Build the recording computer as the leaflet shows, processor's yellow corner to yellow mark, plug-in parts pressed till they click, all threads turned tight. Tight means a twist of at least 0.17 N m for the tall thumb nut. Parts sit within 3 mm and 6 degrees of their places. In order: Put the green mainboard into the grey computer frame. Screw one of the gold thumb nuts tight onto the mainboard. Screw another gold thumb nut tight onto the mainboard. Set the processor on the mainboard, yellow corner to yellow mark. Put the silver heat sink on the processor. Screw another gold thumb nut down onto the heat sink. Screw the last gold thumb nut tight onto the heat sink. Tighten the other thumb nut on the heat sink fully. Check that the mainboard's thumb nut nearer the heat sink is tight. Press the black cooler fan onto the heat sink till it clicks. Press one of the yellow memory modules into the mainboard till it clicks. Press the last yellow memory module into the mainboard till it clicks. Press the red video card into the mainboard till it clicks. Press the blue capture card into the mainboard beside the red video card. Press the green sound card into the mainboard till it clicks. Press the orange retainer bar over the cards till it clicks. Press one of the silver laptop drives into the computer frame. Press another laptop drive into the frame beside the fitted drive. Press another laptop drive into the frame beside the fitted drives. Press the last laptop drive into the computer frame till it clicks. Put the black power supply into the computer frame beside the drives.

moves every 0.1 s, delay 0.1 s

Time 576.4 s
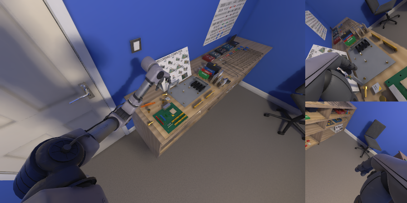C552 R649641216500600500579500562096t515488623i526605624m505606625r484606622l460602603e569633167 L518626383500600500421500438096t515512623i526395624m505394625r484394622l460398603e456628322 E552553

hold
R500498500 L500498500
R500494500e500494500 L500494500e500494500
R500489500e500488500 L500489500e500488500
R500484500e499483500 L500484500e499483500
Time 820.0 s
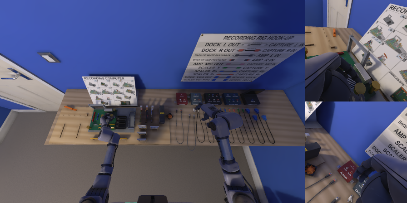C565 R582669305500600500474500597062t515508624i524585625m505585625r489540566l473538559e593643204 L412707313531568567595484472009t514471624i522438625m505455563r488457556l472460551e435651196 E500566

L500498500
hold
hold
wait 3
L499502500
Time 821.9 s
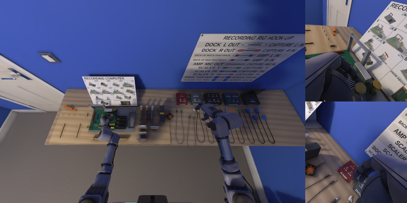C565 R582669305500600500474500597062t515508624i524585625m505585625r489540566l473538559e593643204 L411709313532567567595483472009t515471624i522438625m505455563r488457556l472460551e434651197 E500566

L499491502501500500500
L499494501
hold
hold
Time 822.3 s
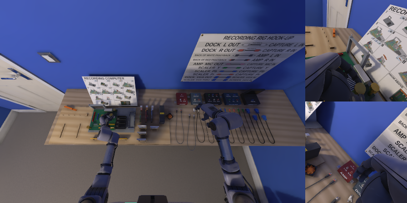C565 R582669305500600500474500597062t515508624i524585625m505585625r489540566l473538559e593643204 L411706313532567568595484472009t514471624i522438625m505455563r488457556l472460551e434651196 E500566

hold
L500500501500503500500
L499500501500507500500
L498500501500511500500
L498500500500513500500
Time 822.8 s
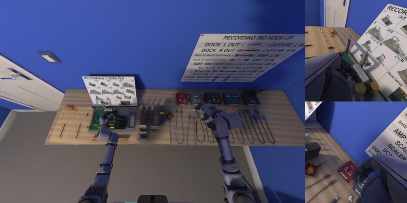C565 R582669305500600500474500597062t515508624i524585625m505585625r489540566l473538559e593643204 L411706314535567566593483468009t514471624i522438625m505455563r488457556l472460551e433651196 E500566

L498501500500514500500
L498500501500515501500
L498500501500515501500
L499500501500515500500
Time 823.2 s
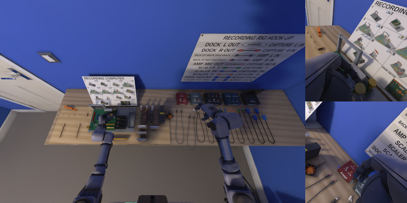C565 R582669305500600500474500597062t515508624i524585625m505585625r489540566l473538559e593643204 L411707313547567558585484450008t514471624i522438625m505455563r488457556l472460551e426650196 E500566

L499500501499514500500
L498500501499515500500
L498500501500515500500
L498500500500515500500t507475491
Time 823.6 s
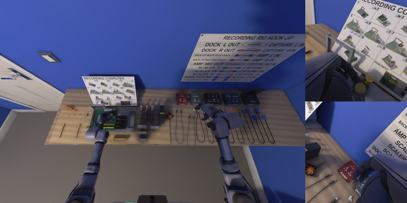C565 R582669305500600500474500597062t515508624i524585625m505585625r489540566l473538559e593643204 L411707314558567546573484433008t514470624i522438625m505455563r488457556l472460551e418648198 E500566

L499500501499514500500
L499500501499514501500
L499500501500511501500
L499500500500507500500
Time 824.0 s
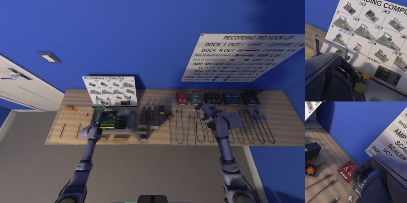C565 R582669305500600500474500597062t515508624i524585625m505585625r489540566l473538559e593643204 L411707314566568534557484420009t516471624i522438625m505455563r488457556l472460551e410646201 E500566

L500500500
hold
hold
hold
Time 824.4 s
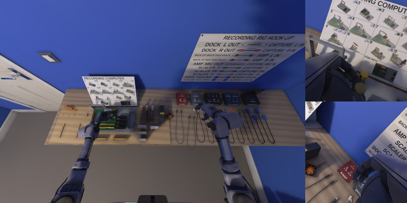C565 R582669305500600500474500597062t515508624i524585625m505585625r489540566l473538559e593643204 L411707313568568529552484416009t516471624i522438625m505455563r488457556l472460551e408645202 E500566

hold
L500500500500500502500
L500500500500500504500
L501501500500500504500
L501501500499500504500
hold
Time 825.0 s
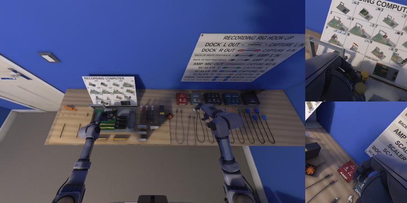C565 R582669305500600500474500597062t515508624i524585625m505585625r489540566l473538559e593643204 L411707313565570529553486416009t516471624i522438625m505455563r488457556l472460551e409645202 E500566

L500501500t504475491
L500503500
L500505500
L500505500
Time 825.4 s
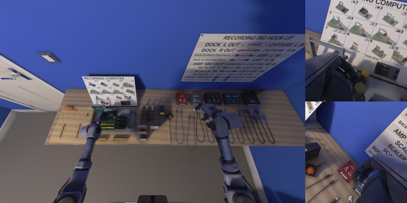C565 R582669305500600500474500597062t515508624i524585625m505585625r489540566l473538559e593643204 L411708313563572529553487416009t515471624i522438625m505455563r488457556l472460551e410646202 E500566

L500506500
L500505500
L500503500
hold
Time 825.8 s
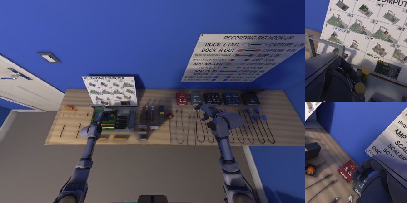C565 R582669305500600500474500597062t515508624i524585625m505585625r489540566l473538559e593643204 L411710313563572529553487416008t514470624i522438625m505455563r488457556l472460551e411646203 E500566

hold
Lt503483495i499515494
Lt501496499i500504499
Lt500501500i500499500
hold
Lt500501500
Li500499500
Lt500503500i500497500
Lt500506500i500494500m500501504r500501504l500501503
Lt500504500m500502507r500502506l501502505
